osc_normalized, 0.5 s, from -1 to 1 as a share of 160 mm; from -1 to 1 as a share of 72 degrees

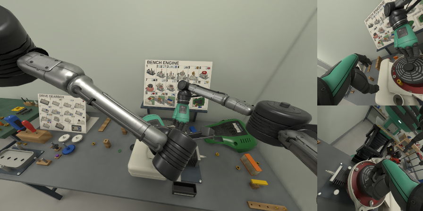R 467 -124 274, -1 -1 -100, -97 23 1, 0, tips 17 35 107, 19 54 108, 7 43 71, -10 40 63, -21 39 56. L 350 24 384, 31 16 -94, -88 -32 -34, 69, tips 15 -5 124, 24 -89 126, 6 -89 125, -10 -40 66, -21 -39 60. Base. Head 0 35. Camera 95 1 703, 80 0 -59, 0 -100 0

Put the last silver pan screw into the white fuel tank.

[0.000, 0.000, -0.003, 0.004, -0.005, 0.000, 1.00, 0.000, 0.000, 0.000, 0.000, 0.000, 0.000, 0.000, 0.000, 0.000, 0.000, 0.000, 0.000, 0.000, 0.000, 0.000, 0.000, 0.000, 0.000, 0.000, 0.000, 0.000, -0.44, 0.000, 0.000, 0.000, 0.000, 0.000, 0.000, 0.000, 0.000, 0.000, 0.000, 0.000, 0.000, 0.000, 0.000, 0.000, -0.013, 0.174, 0.109, 0.000, 0.000]
